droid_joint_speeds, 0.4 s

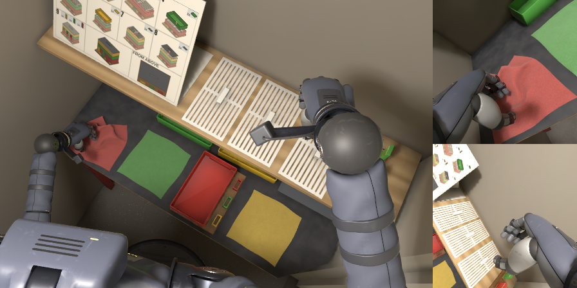R joints 10 132 35 91 126 -87 15, 386 -344 1501, 7 -8 -99, 99 11 6, 37, tips 15 21 124, 21 73 126, 4 73 125, -12 74 122, -27 76 109. L joints 5 12 8 88 31 -64 -35, 514 292 763, -1 0 -100, -92 38 1, 37, tips 15 -21 124, 21 -73 126, 4 -73 126, -13 -73 122, -28 -75 109. Torso joints 774. Base. Camera 86 -214 2115, 35 3 -94, 15 -99 3

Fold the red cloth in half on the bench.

[0.76, -0.13, -0.89, 0.55, 0.32, 0.42, -0.31, 0.61, 0.000, 0.000, 0.000, 0.000, 0.000, 0.000, 0.000, 0.000, 0.000, 0.000, 0.000, 0.000, 0.000, 0.000, 0.000, 0.00, 0.00, 0.00, -0.01, 0.00, 0.01, 0.00, 0.61, 0.000, 0.000, 0.000, 0.000, 0.000, 0.000, 0.000, 0.000, 0.000, 0.000, 0.000, 0.000, 0.000, 0.000, 0.000, 0.003, 0.000, 0.000, 0.000]
